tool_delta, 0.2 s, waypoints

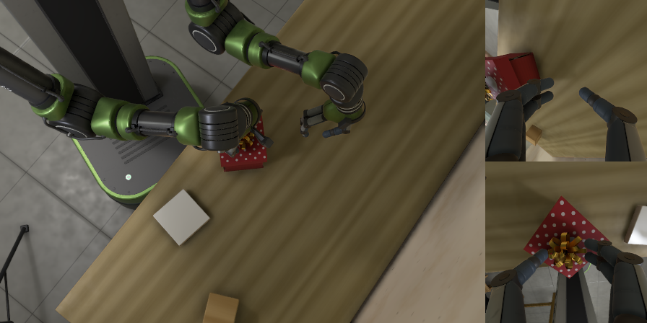R 6 1154 362, 0 100 0, -62 0 -78, 55, tips 0 -36 146, 12 36 147, -12 36 147. L 188 1190 386, -39 91 -13, 92 38 -10, 38, tips 0 29 145, 12 -27 146, -12 -27 146. Base. Camera 1281, 1 97 25, 100 -1 0

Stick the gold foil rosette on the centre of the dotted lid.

R500501512501499500485t500502500i500498500m500497500 L500500500500500500499t500500500i500501500m500501500 B500500500
